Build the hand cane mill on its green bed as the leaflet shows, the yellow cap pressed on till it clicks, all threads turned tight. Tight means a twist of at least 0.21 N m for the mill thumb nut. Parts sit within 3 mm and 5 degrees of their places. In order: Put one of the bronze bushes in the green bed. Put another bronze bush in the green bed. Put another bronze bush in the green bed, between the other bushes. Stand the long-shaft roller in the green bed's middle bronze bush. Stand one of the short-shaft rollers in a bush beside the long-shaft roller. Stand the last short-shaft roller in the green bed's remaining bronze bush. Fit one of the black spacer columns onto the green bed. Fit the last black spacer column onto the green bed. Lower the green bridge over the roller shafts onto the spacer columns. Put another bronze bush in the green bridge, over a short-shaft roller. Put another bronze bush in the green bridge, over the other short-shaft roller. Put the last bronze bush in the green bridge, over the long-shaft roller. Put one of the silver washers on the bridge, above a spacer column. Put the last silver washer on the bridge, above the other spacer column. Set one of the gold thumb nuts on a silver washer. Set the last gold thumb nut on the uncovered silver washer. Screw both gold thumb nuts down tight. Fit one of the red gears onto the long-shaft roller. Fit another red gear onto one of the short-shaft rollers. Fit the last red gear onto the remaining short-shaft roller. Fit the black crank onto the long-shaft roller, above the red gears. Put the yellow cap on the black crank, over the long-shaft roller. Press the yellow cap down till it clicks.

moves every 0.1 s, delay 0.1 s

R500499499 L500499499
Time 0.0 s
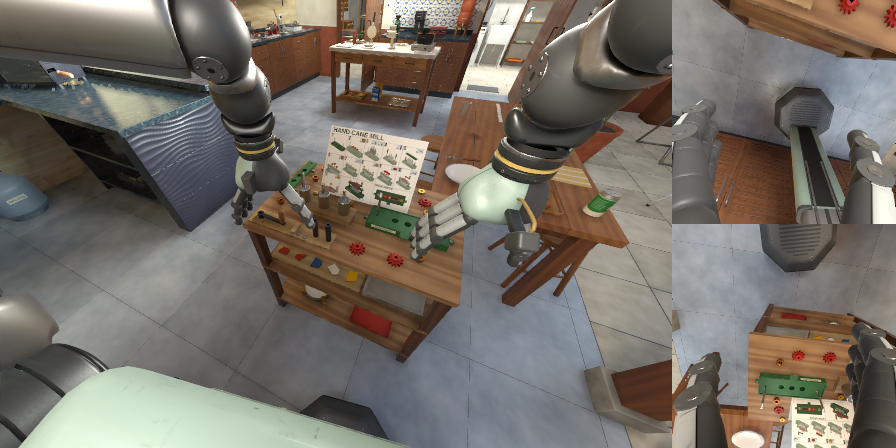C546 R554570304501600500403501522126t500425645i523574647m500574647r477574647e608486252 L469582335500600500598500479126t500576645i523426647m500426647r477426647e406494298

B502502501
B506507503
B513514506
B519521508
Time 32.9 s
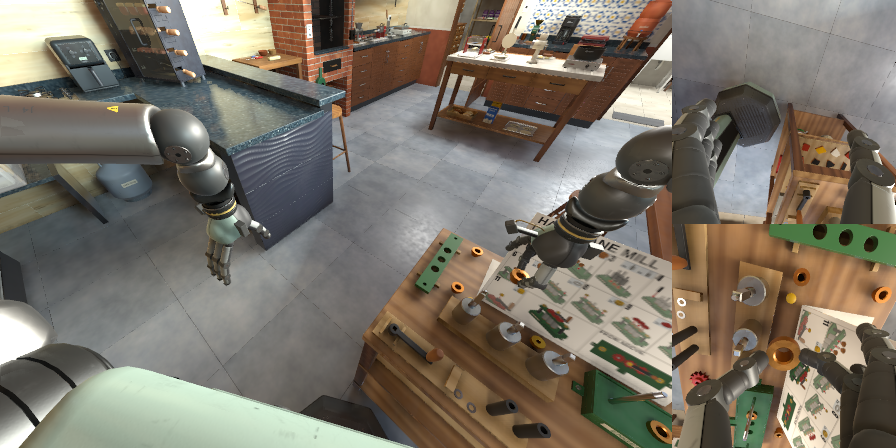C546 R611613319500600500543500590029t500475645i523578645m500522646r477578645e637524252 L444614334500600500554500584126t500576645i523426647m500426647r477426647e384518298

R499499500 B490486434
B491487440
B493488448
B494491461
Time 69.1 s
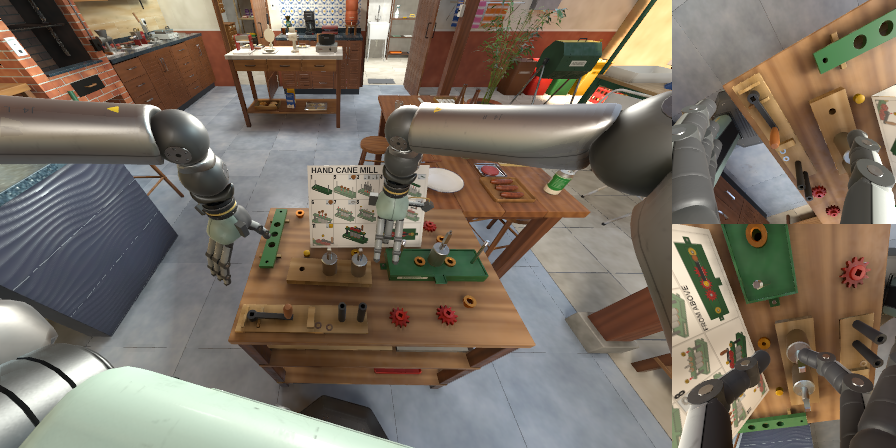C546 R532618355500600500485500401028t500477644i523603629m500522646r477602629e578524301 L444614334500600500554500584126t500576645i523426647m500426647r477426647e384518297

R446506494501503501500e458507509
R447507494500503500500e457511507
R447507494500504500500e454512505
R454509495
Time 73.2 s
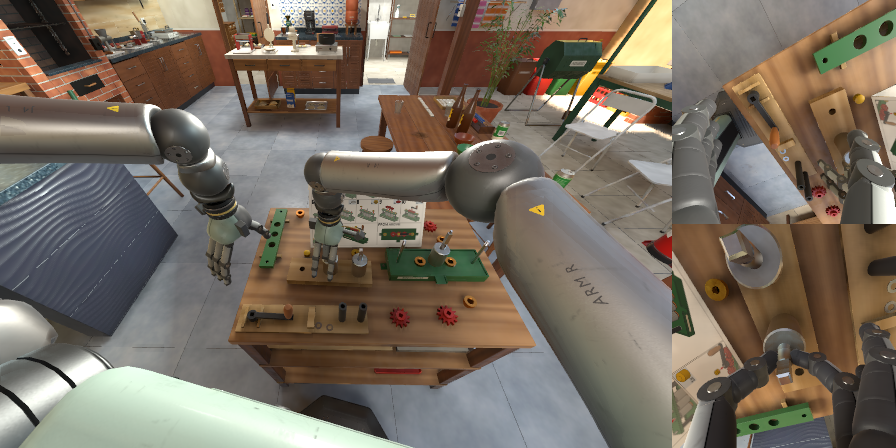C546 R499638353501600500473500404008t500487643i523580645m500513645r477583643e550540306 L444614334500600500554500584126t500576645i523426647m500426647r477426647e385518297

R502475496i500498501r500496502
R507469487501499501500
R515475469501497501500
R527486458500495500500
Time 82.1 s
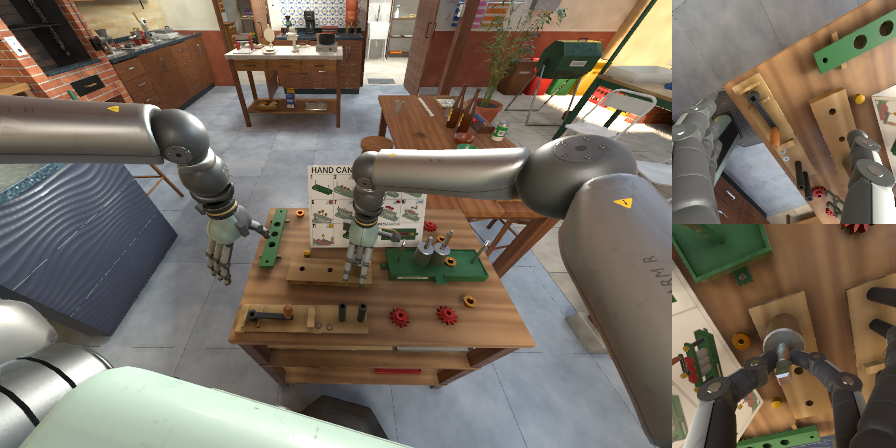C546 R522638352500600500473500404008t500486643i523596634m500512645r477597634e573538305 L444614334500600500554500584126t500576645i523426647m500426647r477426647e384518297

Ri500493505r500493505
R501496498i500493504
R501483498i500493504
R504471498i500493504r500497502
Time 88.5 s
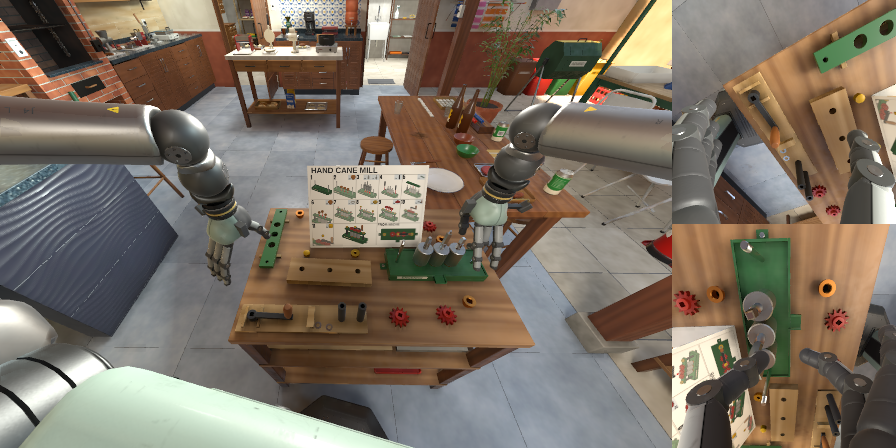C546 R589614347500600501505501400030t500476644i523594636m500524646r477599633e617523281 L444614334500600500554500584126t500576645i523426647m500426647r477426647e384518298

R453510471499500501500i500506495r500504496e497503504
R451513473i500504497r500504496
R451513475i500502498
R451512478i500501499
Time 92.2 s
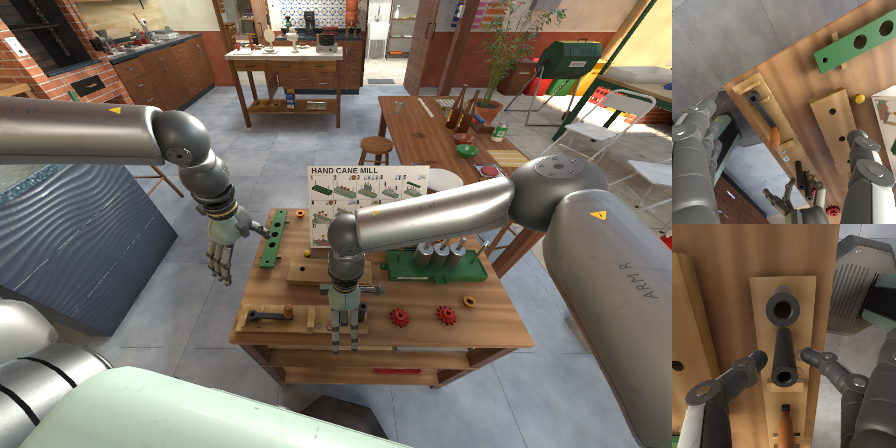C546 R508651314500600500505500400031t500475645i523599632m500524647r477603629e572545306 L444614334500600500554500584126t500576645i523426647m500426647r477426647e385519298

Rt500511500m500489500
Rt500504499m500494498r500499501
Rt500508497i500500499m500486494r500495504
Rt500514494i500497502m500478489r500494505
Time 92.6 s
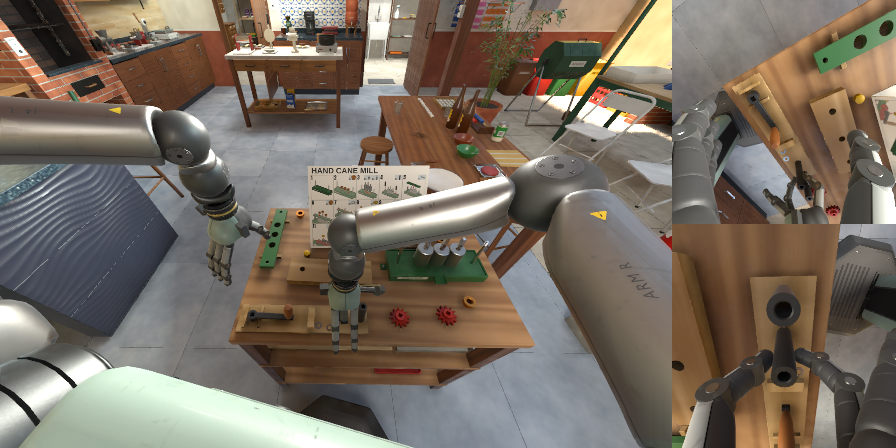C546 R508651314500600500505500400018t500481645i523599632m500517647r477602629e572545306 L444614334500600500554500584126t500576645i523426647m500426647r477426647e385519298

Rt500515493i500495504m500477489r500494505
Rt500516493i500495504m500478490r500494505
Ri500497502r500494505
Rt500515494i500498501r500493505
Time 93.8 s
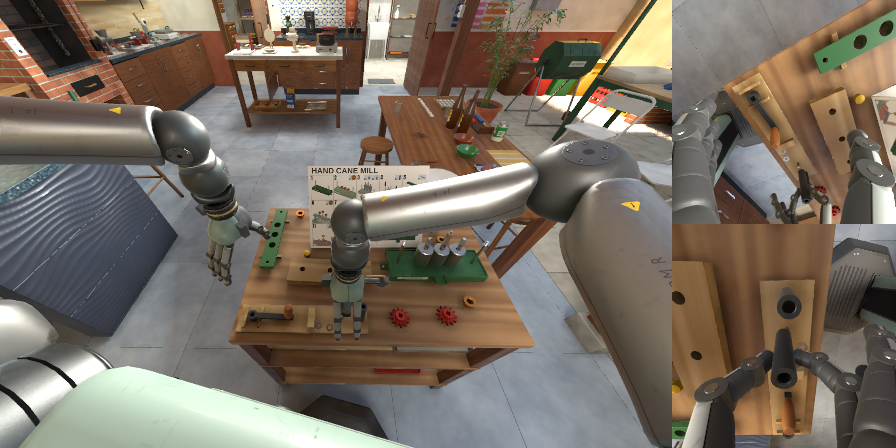C546 R512639319500600500505500400015t500482644i523582644m500515646r477583643e580536304 L444614334500600500554500584126t500576645i523426647m500426647r477426647e385519298

R534473531r500495502
R534474531
R534475530501501499500
R535474531
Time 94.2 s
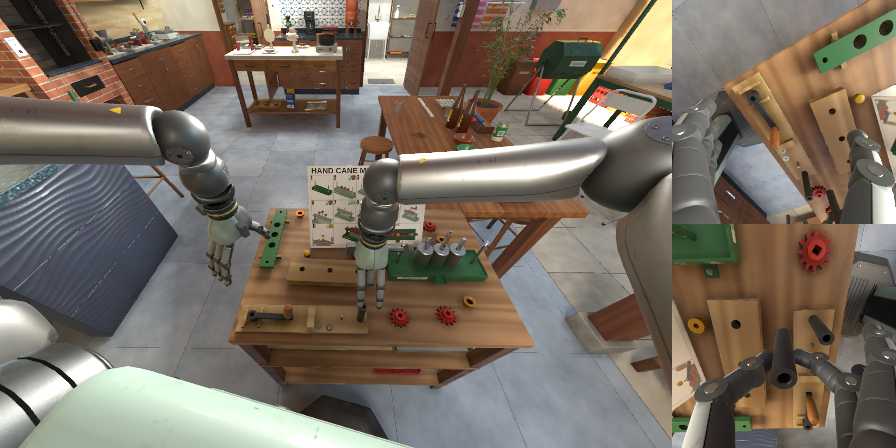C546 R526628332500600500504500400015t500482644i523582644m500515646r477578645e588529300 L444614334500600500554500584126t500576645i523426647m500426647r477426647e384519298

R535475531500501500500e508486492
R535476531e502481492
R534476531500501500500e497478492
R534475531501501499500e495483495
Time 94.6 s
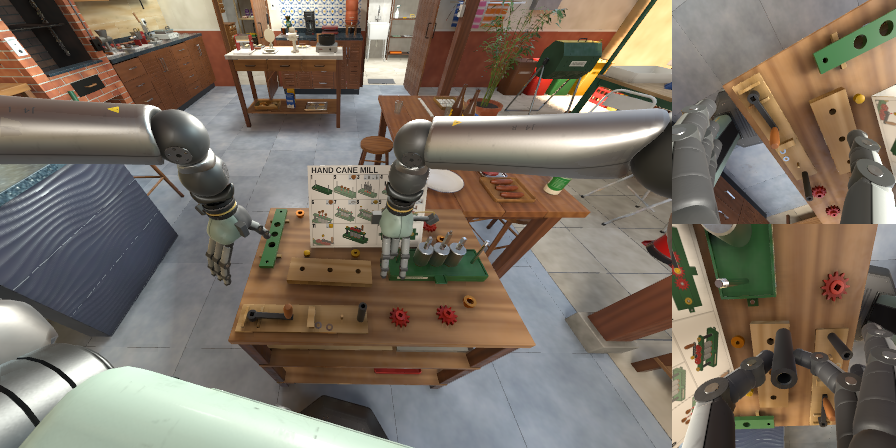C546 R539618345500600499502499400015t500482644i523582644m500515646r477578645e591523297 L444614334500600500554500584126t500576645i523426647m500426647r477426647e384518298

R533475530501501499500e494489498
R526482523500501500500e493496501
R520489517499501501500e492500503
R511495508
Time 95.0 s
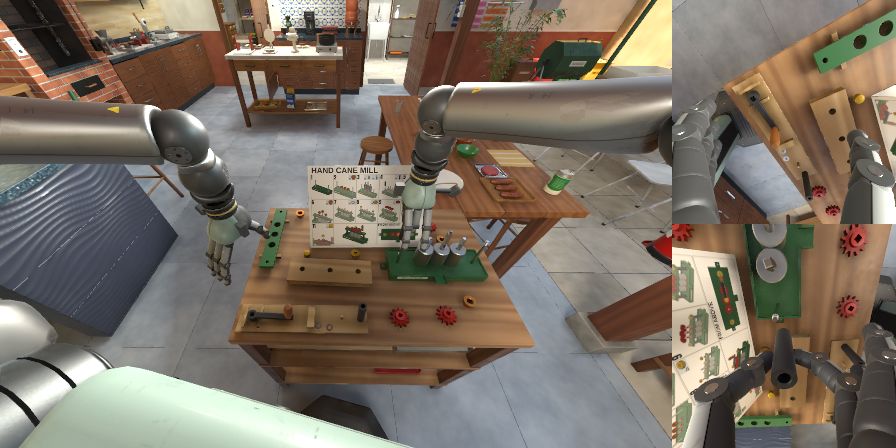C546 R554608358500600499501499400015t500482644i523582644m500515646r477578645e589517295 L444614334500600500554500584126t500576645i523426647m500426647r477426647e384518298

hold
hold
hold
hold
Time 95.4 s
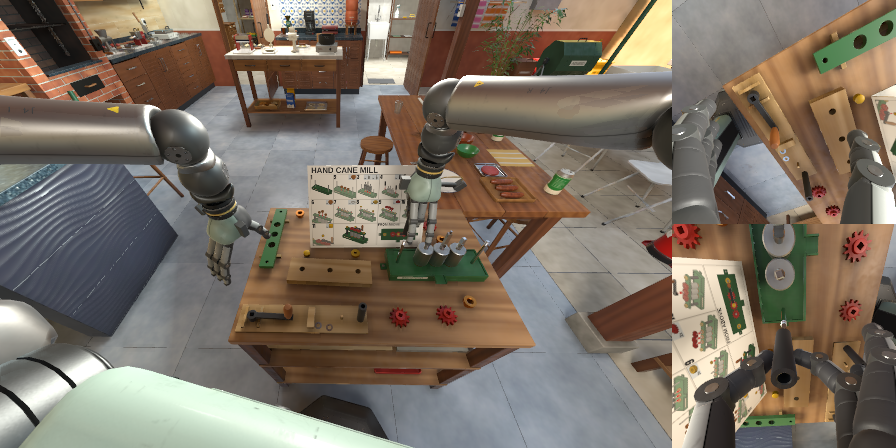C546 R555607360499600499500499400015t500482644i523582644m500515646r477578645e589517295 L444614334500600500554500584126t500576645i523426647m500426647r477426647e384518297

R502500498
hold
R501500498
hold
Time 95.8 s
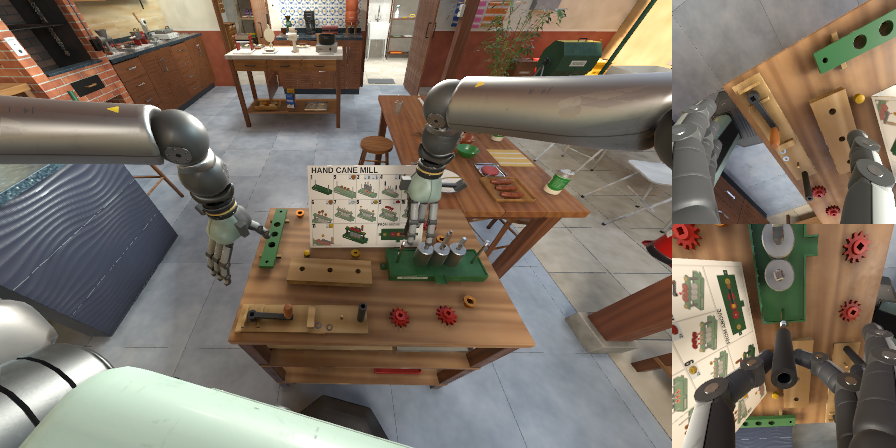C546 R555608360499600499500499400015t500482644i523582644m500515646r477578645e589517295 L444614334500600500554500584126t500576645i523426647m500426647r477426647e384518297

hold
R501509498
R502518498
R502518499
R501513499
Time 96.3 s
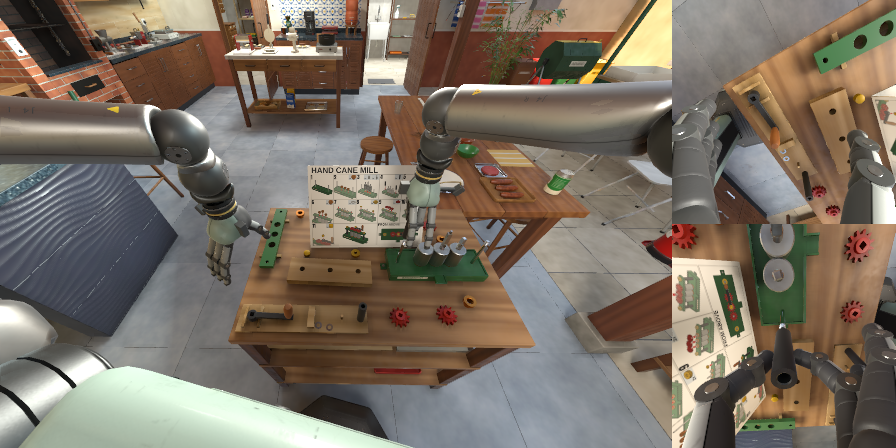C546 R556613360499600499500499400015t500482644i523582644m500515646r477578645e590521296 L444614334500600500554500584126t500576645i523426647m500426647r477426647e384518298

R501511498
R501514498
R501523498
R500532499
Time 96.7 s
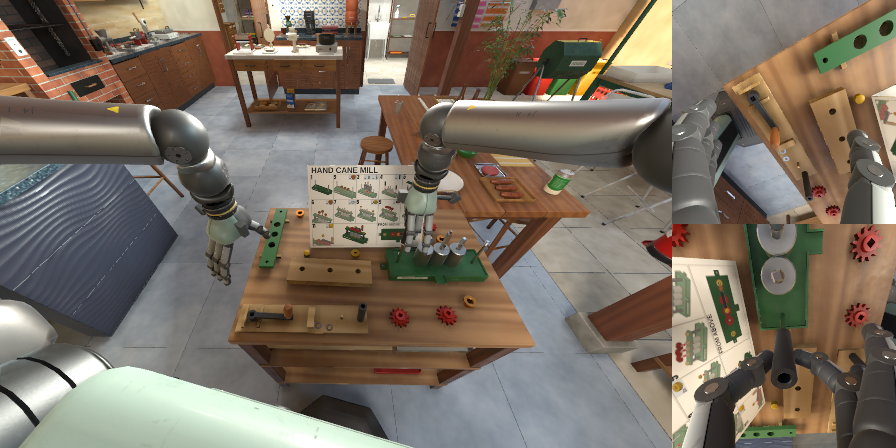C546 R556619360499600499500499400015t500482644i523582644m500515646r477578645e590525298 L444614334500600500554500584126t500576645i523426647m500426647r477426647e384518298

R501537499
R501538499
R501535498
R501531498
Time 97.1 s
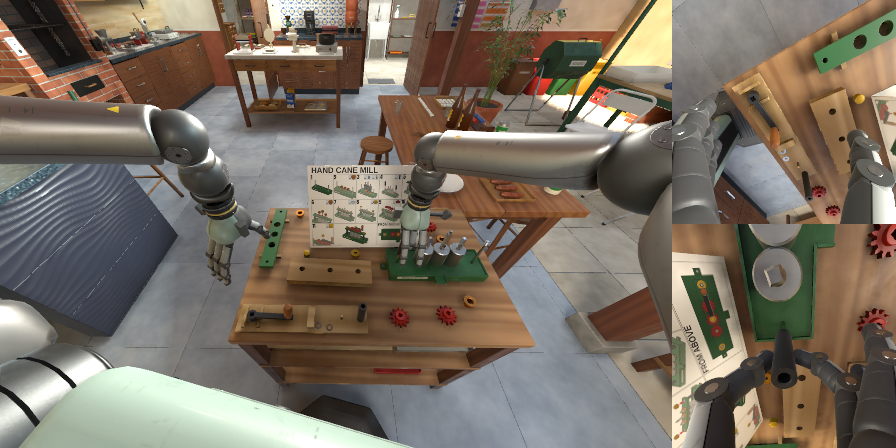C546 R556636360499600498500498400015t500483644i523582644m500515646r477578645e590535300 L444614334500600500554500584126t500576645i523426647m500426647r477426647e384518297

R501522498
R500514498
R501506498
R501501499
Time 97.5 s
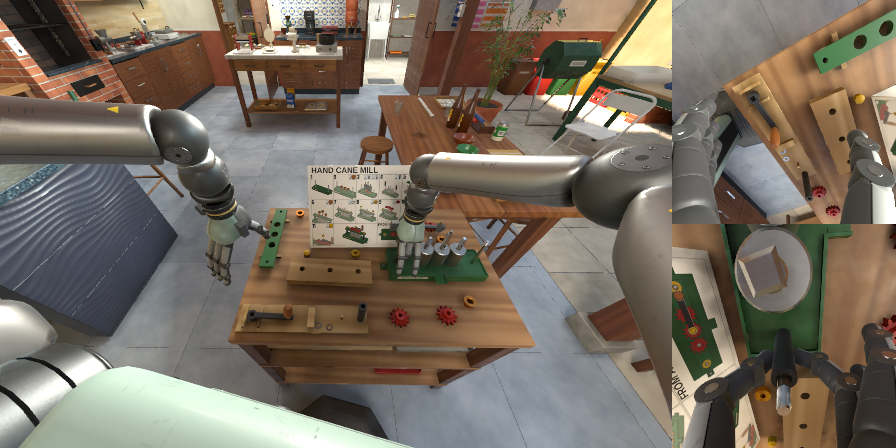C546 R556645359499600499500499400015t500483644i523582644m500515646r477578645e589540301 L444614334500600500554500584126t500576645i523426647m500426647r477426647e384518297

hold
hold
Rt500512496m500484494
Rt500504499m500494499
Rt500499500m500501500
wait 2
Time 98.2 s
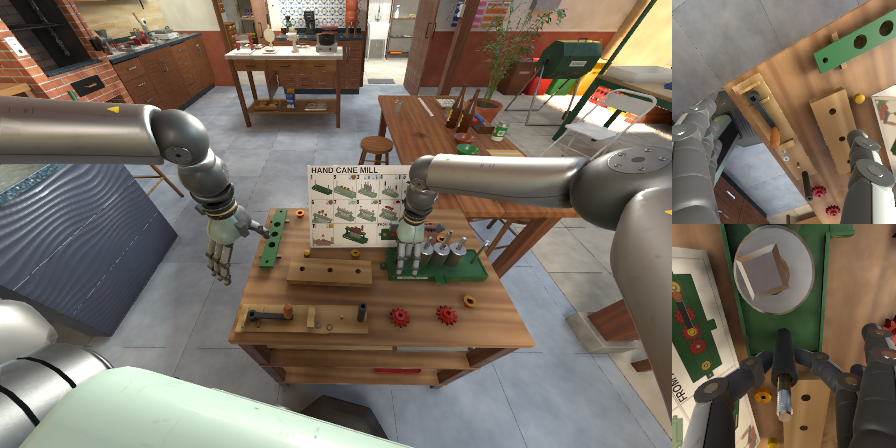C546 R556645360499600499500499400018t500481645i523582644m500517646r477578645e589540302 L444614334500600500554500584126t500576645i523426647m500426647r477426647e384518297

Rt500499500m500500499
Rt500497500m500502500
Rt500496500m500503500
Rm500503500
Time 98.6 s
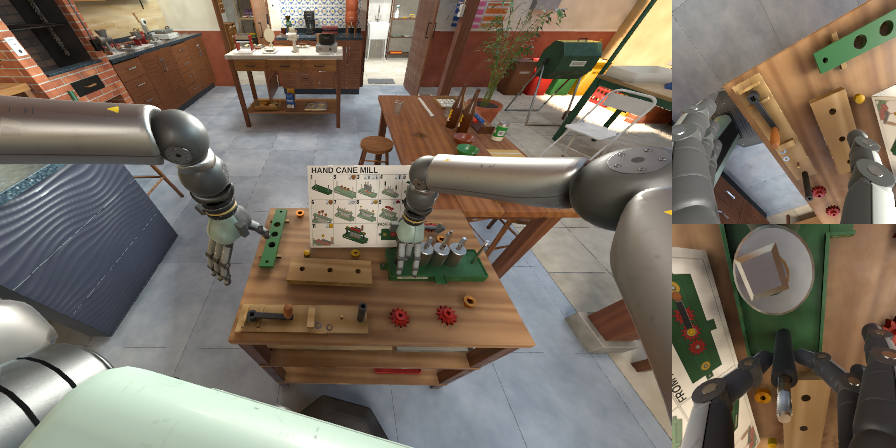C546 R556645360499600499500499400022t500479645i523582644m500519646r477578645e589540302 L444614334500600500554500584126t500576645i523426647m500426647r477426647e384518297

Ri500509494m500503500r500511494
R500497498i500515490r500517491
R500484498t500499500i500516489
R501469499i500512491r500512492e498480497
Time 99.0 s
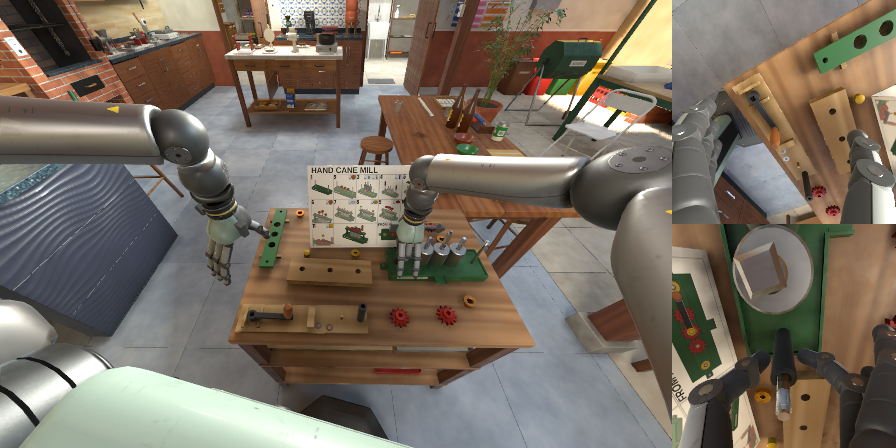C546 R556643359499600499500499400027t500477645i523595636m500521646r477592637e590538301 L444614334500600500554500584126t500576645i523426647m500426647r477426647e384518297

R501457498i500507494r500509493
R497453494t500497500m500503500r500507494
R487465481500499500500i500502498r500505496
R478482468501499499500t500498500i500502499
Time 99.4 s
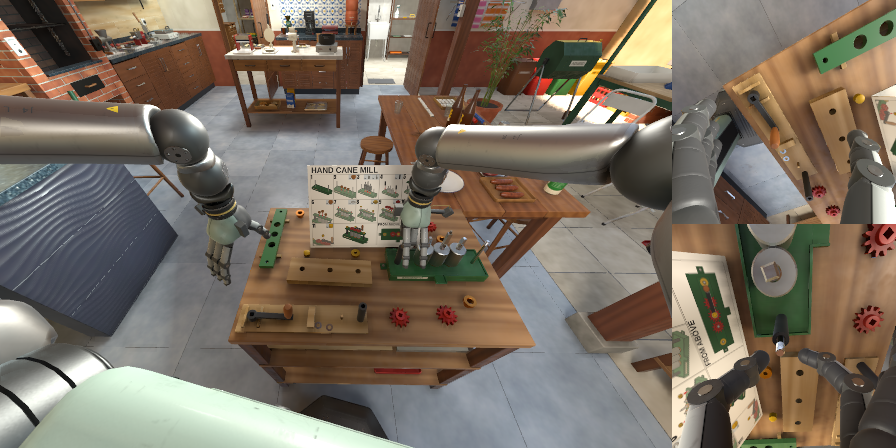C546 R554626358499600499500499400030t500475645i523601630m500523646r477600631e591529299 L444614334500600500554500584126t500576645i523426647m500426647r477426647e384518297

R473497462501499499500
R471506460
R470511459500499501500
R472512460500498501500e497504503
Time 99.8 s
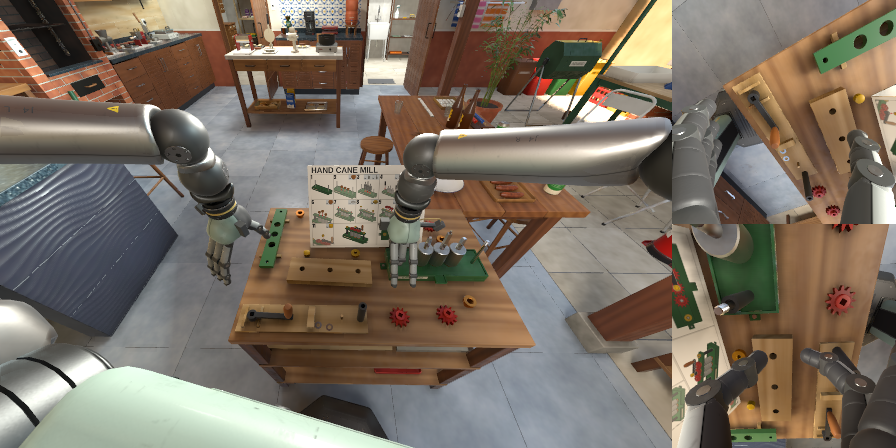C546 R542626342501600501502500400032t500474645i523603629m500524646r477603629e594525296 L444614334500600500554500584126t500576645i523426647m500426647r477426647e384518298

R472514459e492505505
R471514459499499500500
R471514460499499500500
R473514462
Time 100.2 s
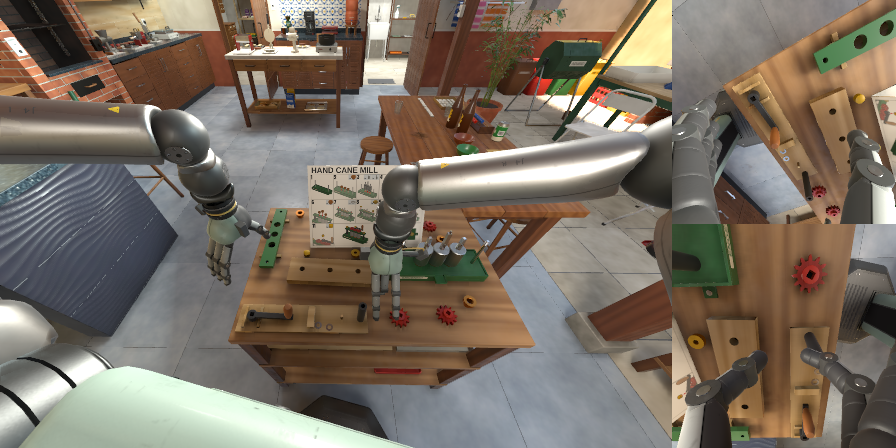C546 R528633322501600500504500400032t500474645i523603629m500524646r477603629e590529299 L444614334500600500554500584126t500576645i523426647m500426647r477426647e384518298

R480515471500499501500
R488515481
R496510491
hold
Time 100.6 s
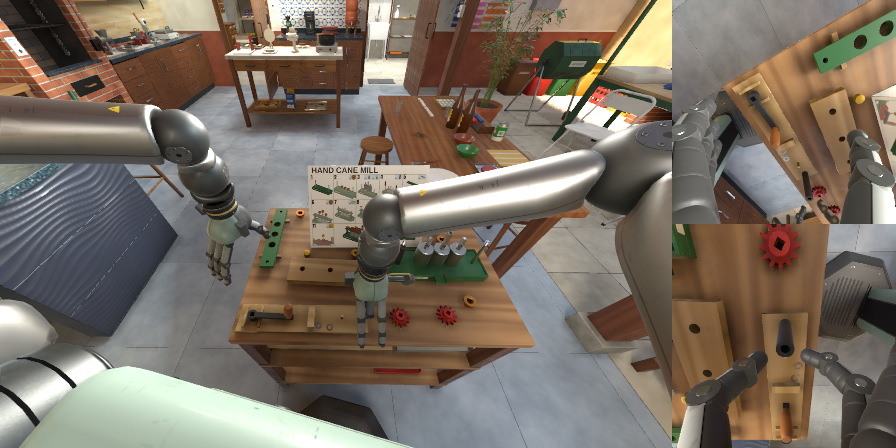C546 R522639314500600500505500400032t500474645i523603629m500524646r477603629e586533302 L444614334500600500554500584126t500576645i523426647m500426647r477426647e385518298

hold
hold
R500499499
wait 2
R500499500
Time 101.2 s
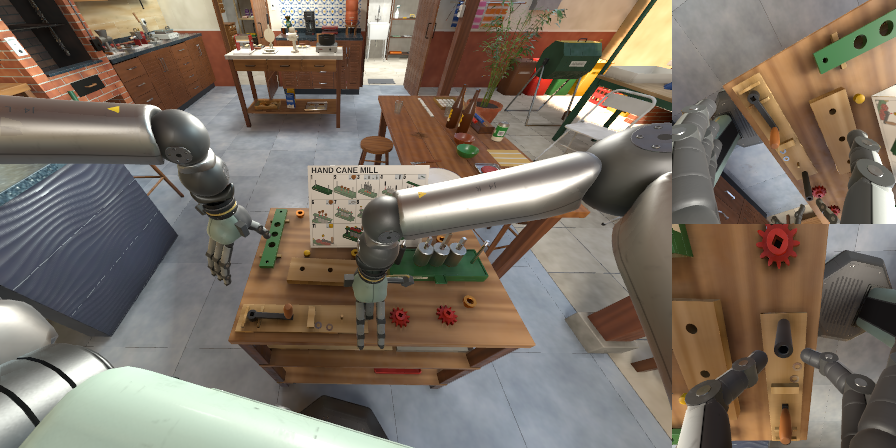C546 R522639314500600500505500400032t500474645i523603629m500524646r477603629e586533302 L444614334500600500554500584126t500576645i523426647m500426647r477426647e384518298

hold
hold
hold
R501513498
R501526498
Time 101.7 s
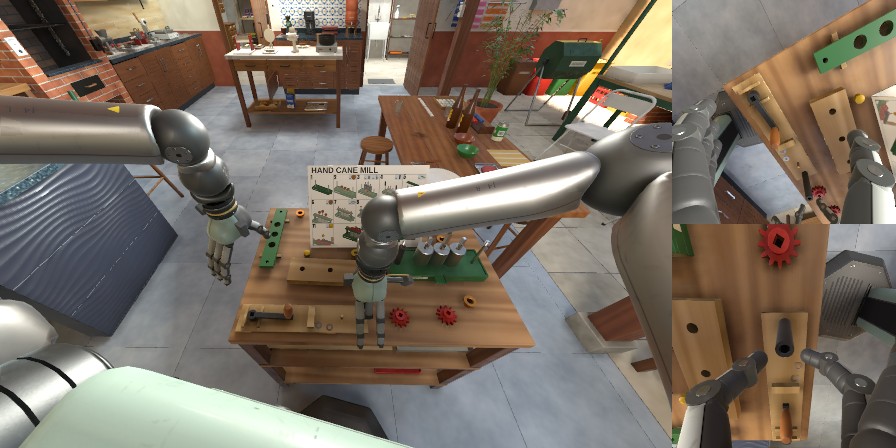C546 R521640314500600500505500400032t500474645i523603629m500524646r477603629e586535302 L444614334500600500554500584126t500576645i523426647m500426647r477426647e384518298

R501527499e492517505
R501520500
R500510498
R500503498
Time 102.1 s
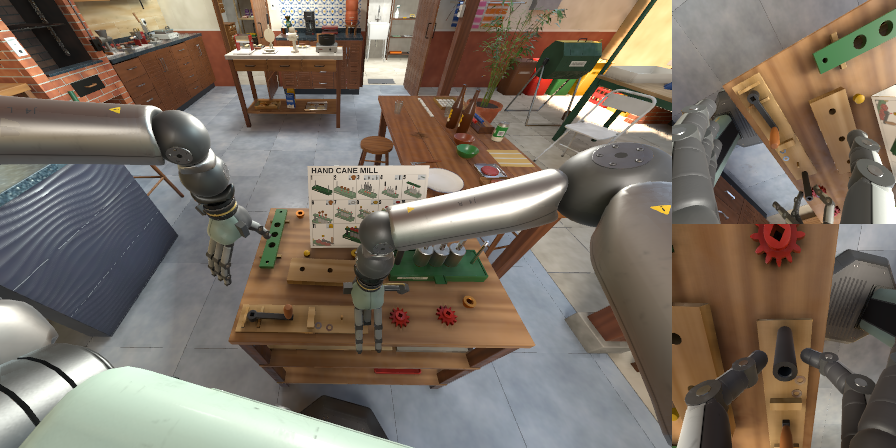C546 R521650314500600500505500400032t500474645i523603629m500524646r477603629e584540303 L444614334500600500554500584126t500576645i523426647m500426647r477426647e384519298

R501499499
Rt500501500
Rt500505500m500496500
Rt500508500m500493500
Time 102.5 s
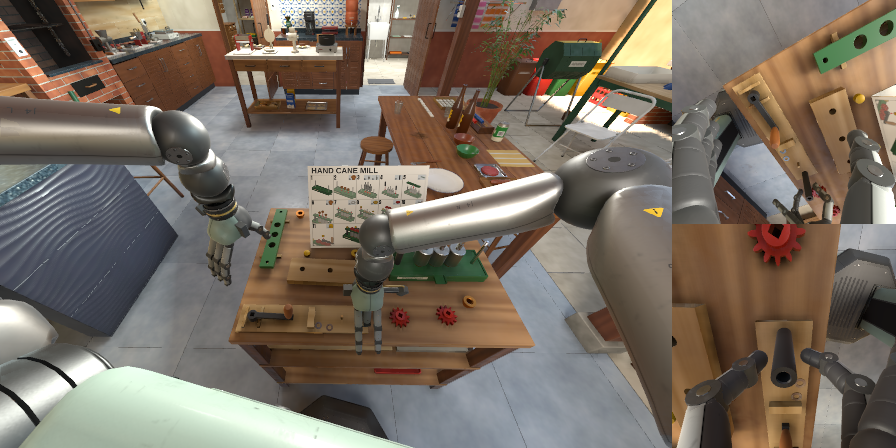C546 R521651314500600500505500400031t500475645i523603629m500524646r477603629e584541304 L444614334500600500554500584126t500576645i523426647m500426647r477426647e384519298

Rt500511500m500490500
Rt500501500m500499500
Rt500506498i500498502m500492497r500499501
Rt500511495i500495505m500483493r500496504
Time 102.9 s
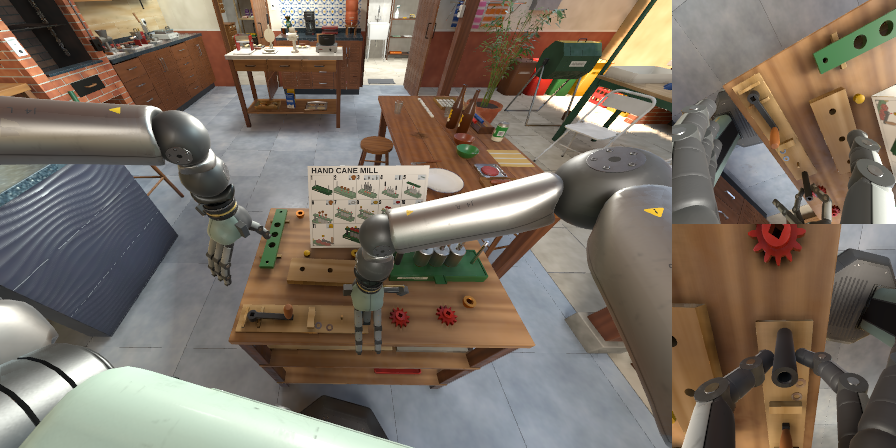C546 R521651314500600500505500400020t500481645i523603629m500519646r477602629e584541304 L444614334500600500554500584126t500576645i523426647m500426647r477426647e384519298

Rt500515494i500494505m500478491r500492506
Ri500493505r500493506
Rt500514494i500494505m500480491r500494505
Ri500493505r500493505
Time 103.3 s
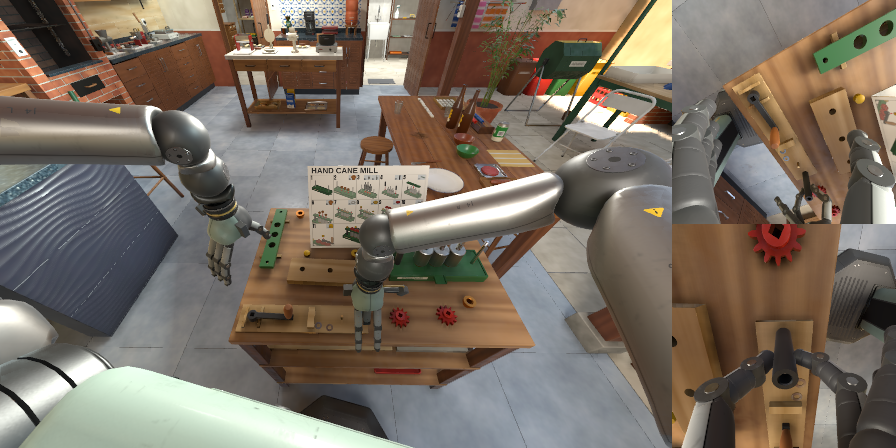C546 R521651314500600500505500400015t500483644i523595635m500516645r477596635e584541304 L444614334500600500554500584126t500576645i523426647m500426647r477426647e384519298

Ri500493504r500494504
Ri500494504
R501497499i500493504r500496503
R503484500i500493504r500495503
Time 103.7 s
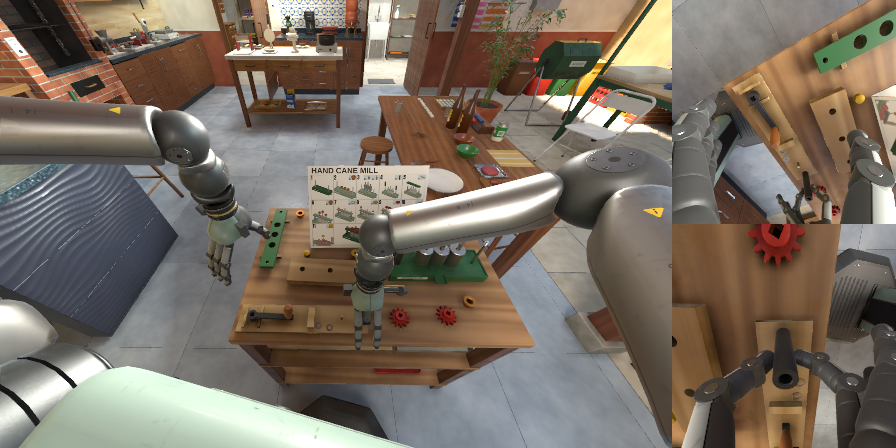C546 R521651314500600500505500400015t500483644i523587641m500516645r477589640e584541304 L444614334500600500554500584126t500576645i523426647m500426647r477426647e384519298

R508470502i500495503r500497502
R523469509i500496502r500500499
R540475517r500499500
R548480520
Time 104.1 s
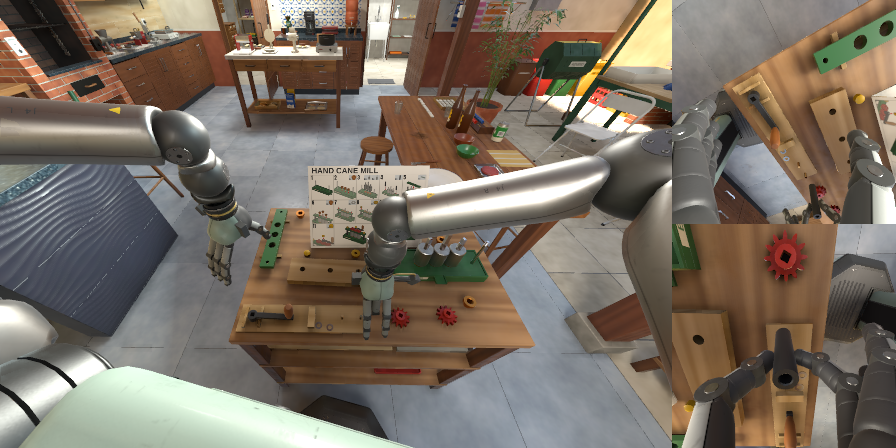C546 R531639319500600500505500400015t500483644i523581644m500516645r477585642e594533299 L444614334500600500554500584126t500576645i523426647m500426647r477426647e385519298

R549480521i500498500r500495502e530483480
R548480521500501499500e525484481
R546479521i500498501r500495502
R547479521r500496502
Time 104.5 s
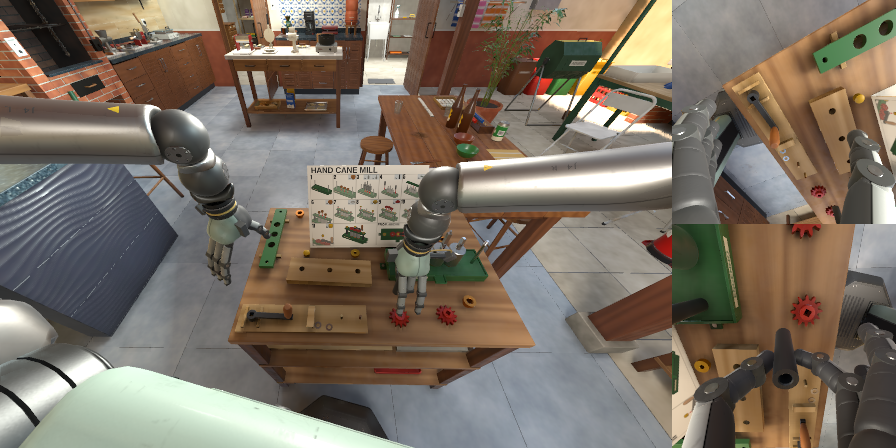C546 R549631327500600500504500400015t500483644i523579644m500516645r477581644e603527292 L444614334500600500554500584126t500576645i523426647m500426647r477426647e384518298

R547480520
R548480520
R548480520501501500500
R547480520
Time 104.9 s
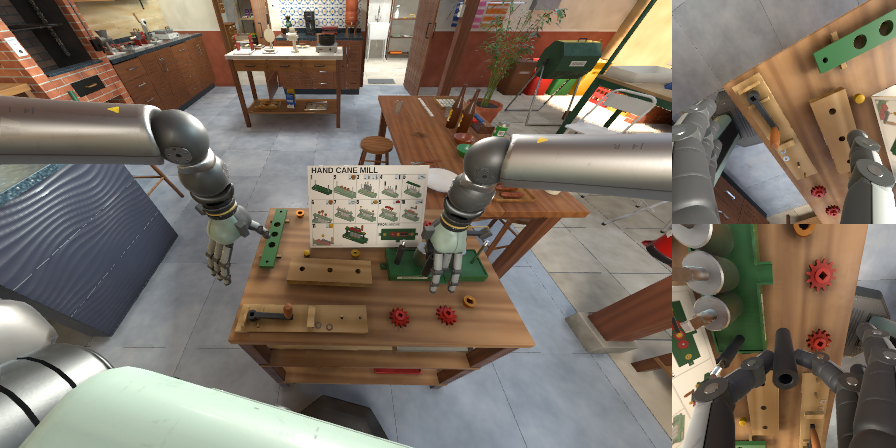C546 R572622337500600500504500400015t500483644i523578645m500516645r477578645e614522282 L444614334500600500554500584126t500576645i523426647m500426647r477426647e384519298

R547480520e503490492
R547480521500501499500
R547480521
R548482521
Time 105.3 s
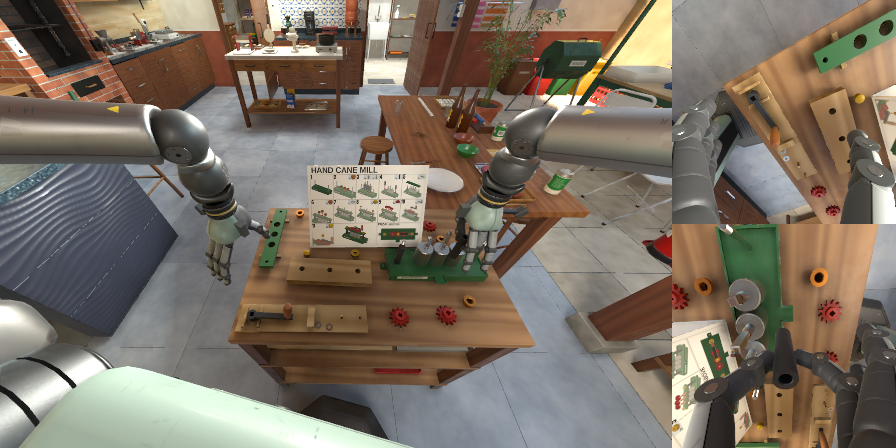C546 R592613347500600500503500400015t500483644i523578645m500516645r477577645e616519279 L444614334500600500554500584126t500576645i523426647m500426647r477426647e384518298

R549485521
R550488521
R547492519500501499500
R536496515498501501500
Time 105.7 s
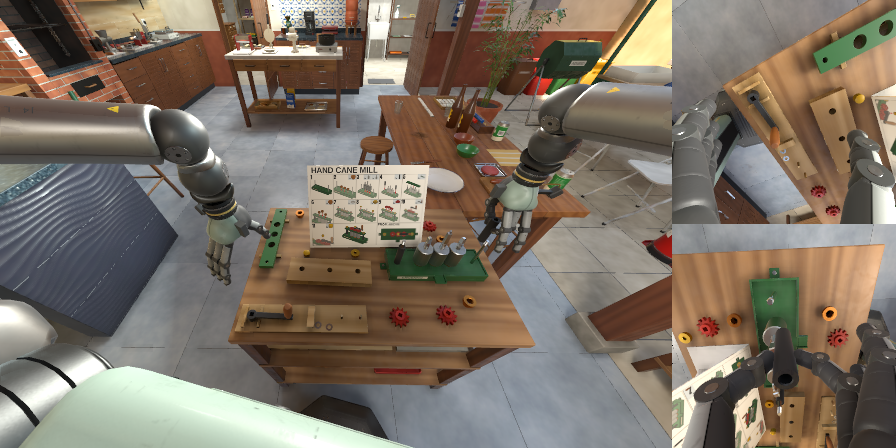C546 R613608356500600500502500400015t500483644i523578645m500516645r477577645e612520283 L444614334500600500554500584126t500576645i523426647m500426647r477426647e384518298

R523499510497500502500
R511500505
hold
hold
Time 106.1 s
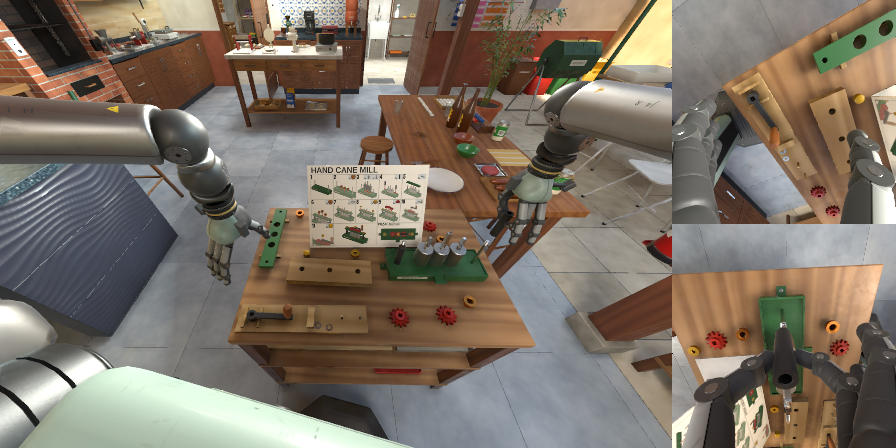C546 R620608359497600497502497400015t500483644i523578645m500516645r477577645e607522287 L444614334500600500554500584126t500576645i523426647m500426647r477426647e384518297

hold
hold
hold
hold
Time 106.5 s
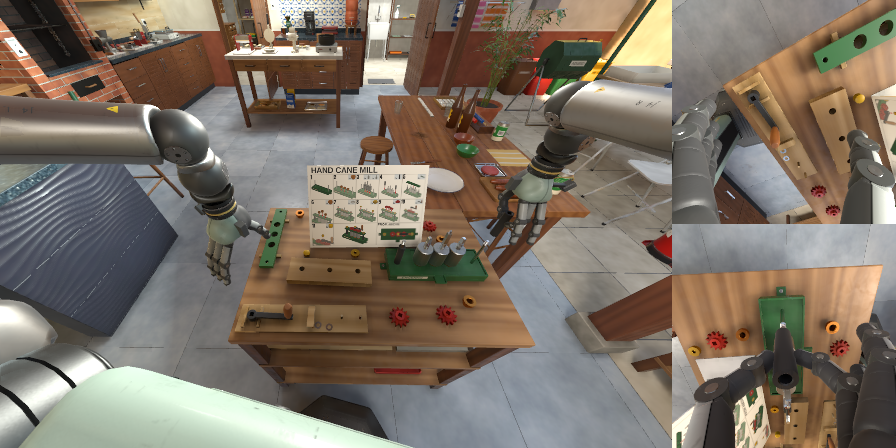C546 R620608359498600497502497400015t500483644i523578645m500516645r477577645e607523288 L444614334500600500554500584126t500576645i523426647m500426647r477426647e384518297

R499500498
hold
hold
hold
R500508497500500501500
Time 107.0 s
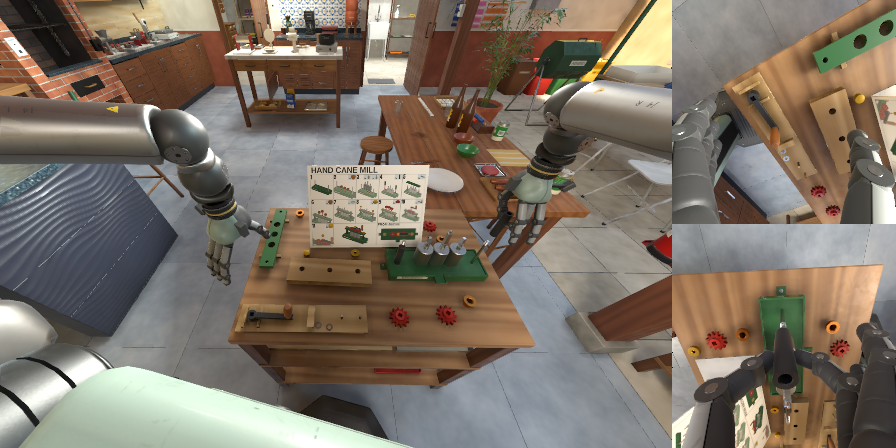C546 R619608359498600497502497400015t500483644i523578645m500516645r477577645e607523288 L444614334500600500554500584126t500576645i523426647m500426647r477426647e384518297

R500517497
R500517497
R500512499
R500512498
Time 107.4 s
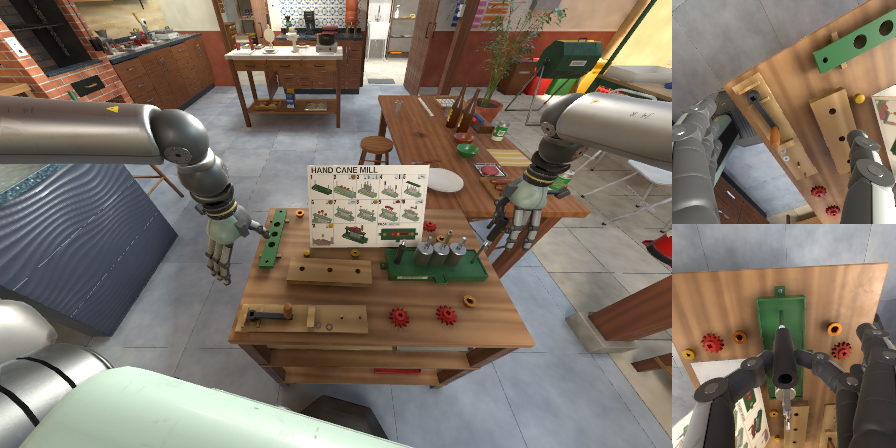C546 R619614359497600497502497400015t500483644i523578645m500516645r477577645e609526288 L444614334500600500554500584126t500576645i523426647m500426647r477426647e384518297

R500514498
R500523498
R500532499
R500538499
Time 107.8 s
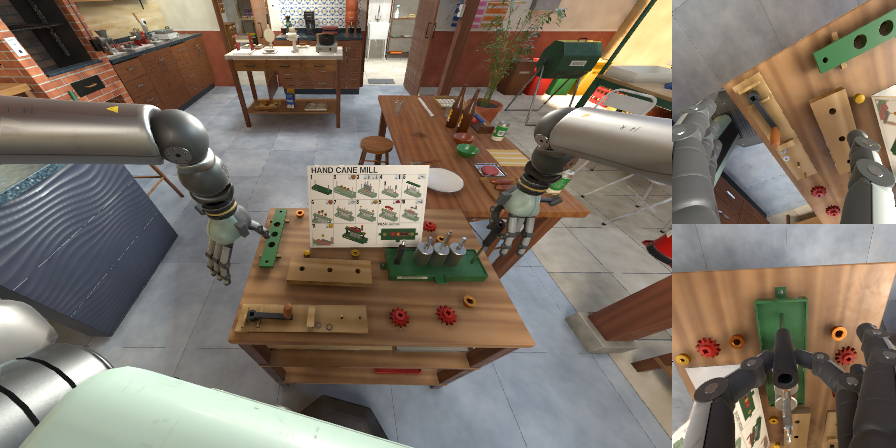C546 R619623359497600497502497400015t500483644i523578645m500516645r477577645e610532289 L444614334500600500554500584126t500576645i523426647m500426647r477426647e384518298

R500539499500501500500e501532507
R500535498e499533507
R500529498
R500521498
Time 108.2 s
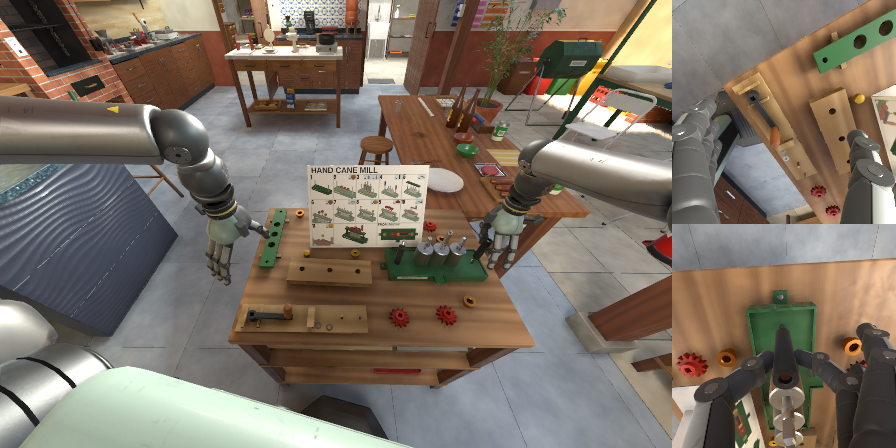C546 R619639359497600496501496400015t500483644i523578645m500516645r477577645e611543291 L444614334500600500554500584126t500576645i523426647m500426647r477426647e384518297

R500514498
R500506498
hold
hold
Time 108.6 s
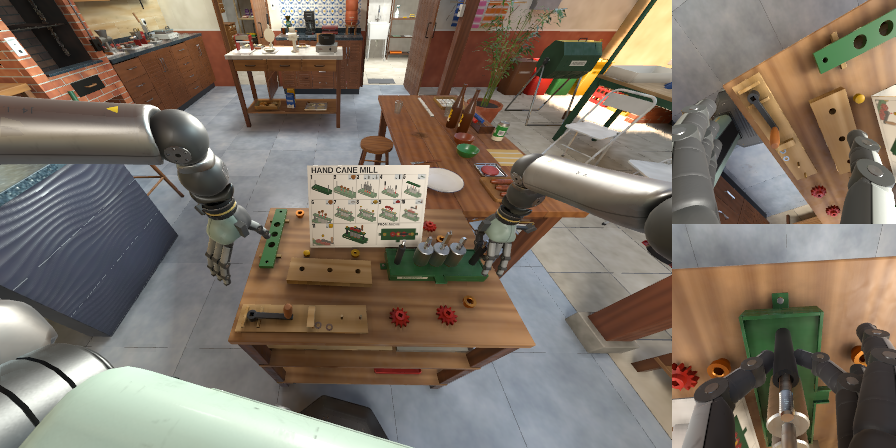C546 R619645359497600496501496400015t500483644i523578645m500516645r477577645e611546291 L444614334500600500554500584126t500576645i523426647m500426647r477426647e384518297

hold
hold
R501498498
hold
R501498498
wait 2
Rt500511496m500484494 L501505512500486500500t500498500i500502500m500502500r500502500
Rt500504499m500495499 L501512527500471500500t500495500i500505500m500505500r500505500
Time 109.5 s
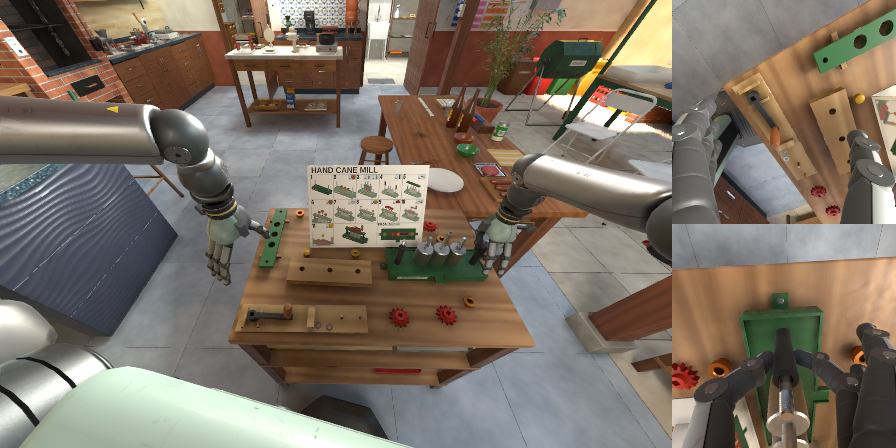C546 R619644359497600497501497400015t500483644i523578645m500516645r477577645e611545291 L444615336500600500546500589126t500575645i523427647m500427647r477427647e385519299

Rt500499500m500501500 L501517538500461500500t500492500i500508500m500508500r500508500e514513523
L501519543500455499500t500490500i500510500m500510500r500510500
Rm500501499 L500520544500453499500t500490500i500510500m500510500r500510500
Rt500499500 L500519544500453500500t500492500i500510500m500510500r500510500
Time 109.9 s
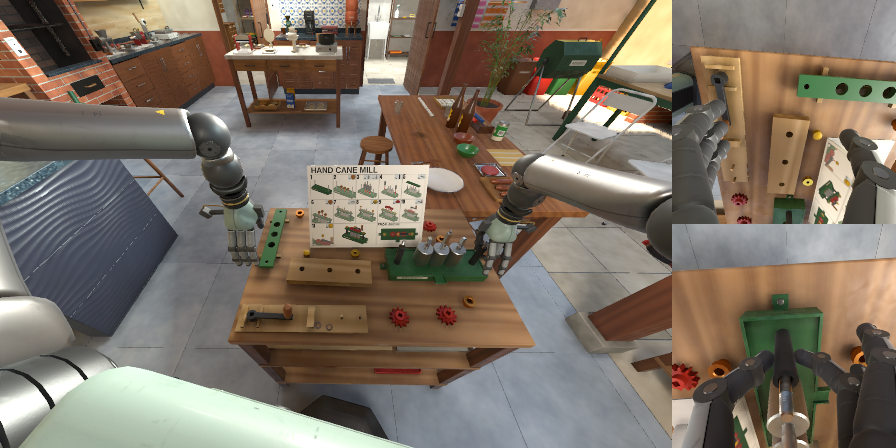C546 R620644359497600496501496400018t500481644i523578645m500517646r477577645e611545291 L444622352500600499493501600112t500566645i523437647m500437647r477437647e390523306

Rt500498500m500502500 L500519543500453500500t500493500i500511500m500511500r500511500
Rt500497499 L501520543501453500500t500494500i500511500m500511500r500511500
Rt500498499 L500520544501453500500t500493500i500511500m500511500r500511500e529517524
R499497498t500498500i500511494m500502501r500511494 L500520545500453500500t500493500i500511500m500511500r500511500e533518524
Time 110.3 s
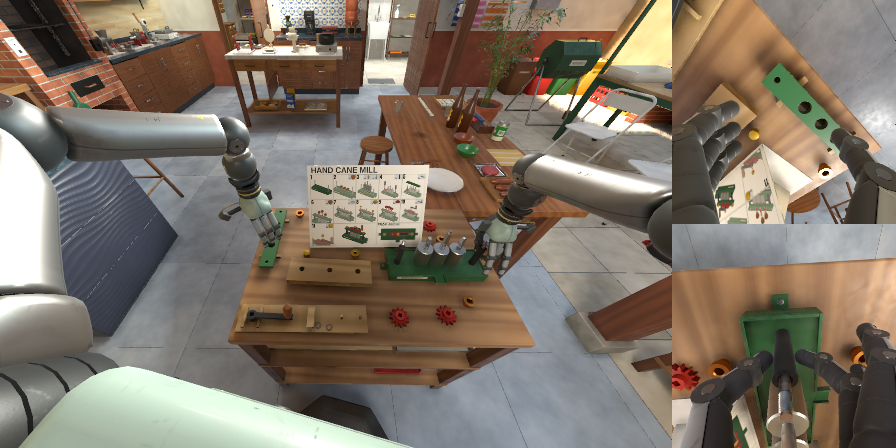C546 R620644359497600497501497400022t500479644i523578645m500519645r477577645e611545291 L443631372500600500429500570091t500558646i523450647m500450647r477450647e399530316

R499484498t500498501i500514492m500502501r500516491 L500520544500453500500t500492499i500511500m500511500r500511500e535523523
R500468498t500498501i500514492m500502501r500519489 L500520540500455500500t500491499i500505500m500505500r500505500e536526521
R499456496t500498501i500513491m500502501r500515490 L500518528501468500500t500490500i500504500m500504500r500504500
R497453490i500511491r500509493 L500516515501483500500t500490500
